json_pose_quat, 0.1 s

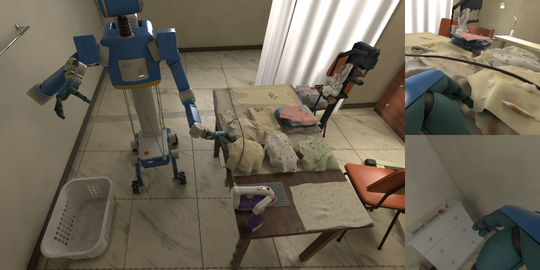R 547 -230 1214, 80 47 -37, 47 -88 -10, 96, tips 15 -12 123, 21 106 124, 4 106 125. L 582 476 815, 64 46 -61, 58 -82 0, 33, tips 15 -14 124, 15 -80 125, 6 -44 75. Base. Camera 1389 124 1837, -67 16 -73, 22 97 0
{"right": {"position": [0.547, -0.230, 1.214], "rotation": [0.178, -0.809, -0.172, -0.534], "gripper": 0.096, "thumb": [0.015, -0.012, 0.123], "index": [0.021, 0.106, 0.124], "middle": [0.004, 0.106, 0.125]}, "left": {"position": [0.582, 0.476, 0.815], "rotation": [0.133, -0.856, -0.272, -0.419], "gripper": 0.033, "thumb": [0.015, -0.014, 0.124], "index": [0.015, -0.080, 0.125], "middle": [0.006, -0.044, 0.075]}, "base": [0.000, 0.000, 0.000]}

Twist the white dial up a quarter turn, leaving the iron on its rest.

{"right": {"position": [0.547, -0.230, 1.213], "rotation": [0.178, -0.809, -0.172, -0.533]}, "left": {"position": [0.591, 0.484, 0.815], "rotation": [0.133, -0.856, -0.271, -0.419], "gripper": 0.032, "index": [0.015, -0.079, 0.125], "middle": [0.006, -0.043, 0.074]}}
